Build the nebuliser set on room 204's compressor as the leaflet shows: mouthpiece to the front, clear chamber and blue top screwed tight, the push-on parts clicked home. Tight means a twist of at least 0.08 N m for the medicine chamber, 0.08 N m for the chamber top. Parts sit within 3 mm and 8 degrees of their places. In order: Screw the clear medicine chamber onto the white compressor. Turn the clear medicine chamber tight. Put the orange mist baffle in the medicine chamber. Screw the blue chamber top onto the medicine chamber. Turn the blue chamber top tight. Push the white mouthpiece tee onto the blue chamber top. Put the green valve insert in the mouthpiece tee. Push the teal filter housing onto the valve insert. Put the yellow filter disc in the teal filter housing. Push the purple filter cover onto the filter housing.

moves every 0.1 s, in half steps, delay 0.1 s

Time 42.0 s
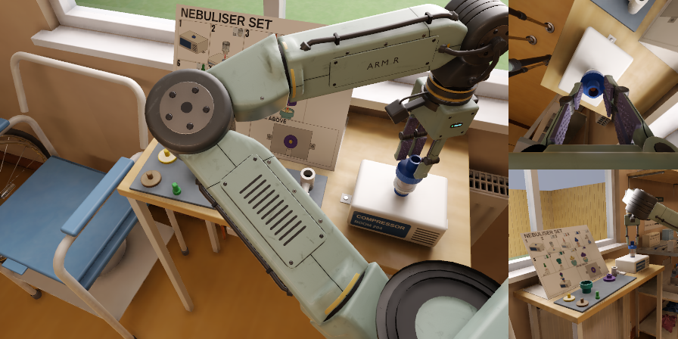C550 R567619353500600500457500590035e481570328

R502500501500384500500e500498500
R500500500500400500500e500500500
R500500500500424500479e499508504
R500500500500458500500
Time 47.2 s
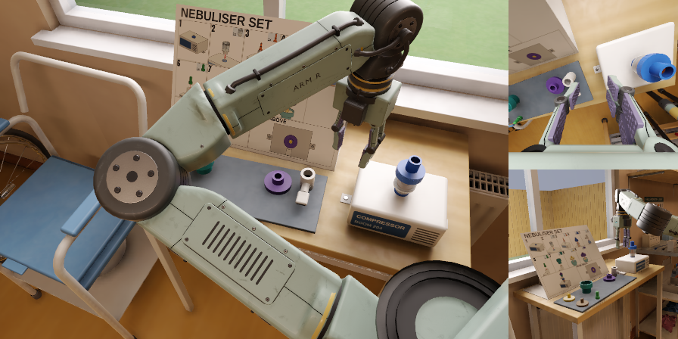C550 R537623364502600505586501449046e462583309

R435556521503462497500
R453554517503476499500
R472548510503488499500
R486534504
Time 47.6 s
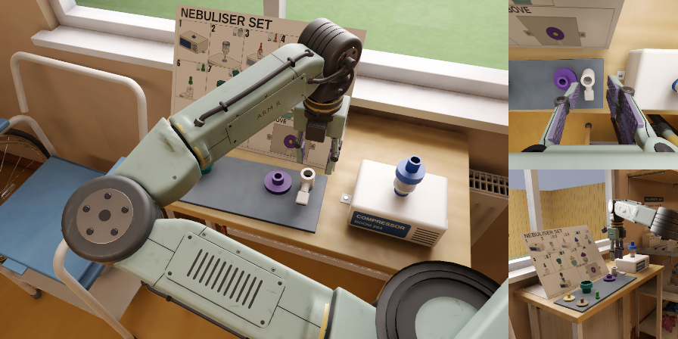C550 R525634368503600507596499470046e458590303

R496522501
R500510500
hold
hold
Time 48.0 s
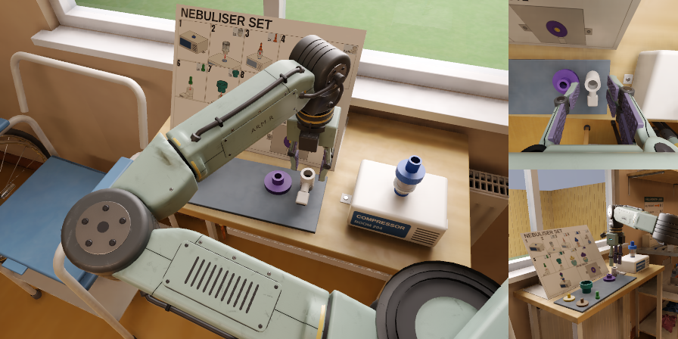C550 R524639368503600507596499471046e457592302

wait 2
R501508503
R501516504
R499528504e501506503
R499534502
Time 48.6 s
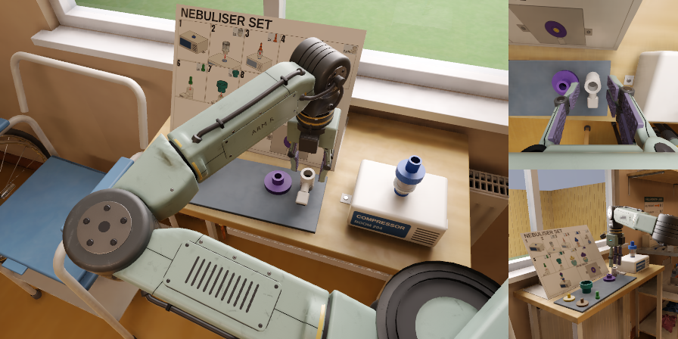C550 R524641369503600507596500471046e457593303

R500532500
R500526500502500501500
R500516500
R501510498
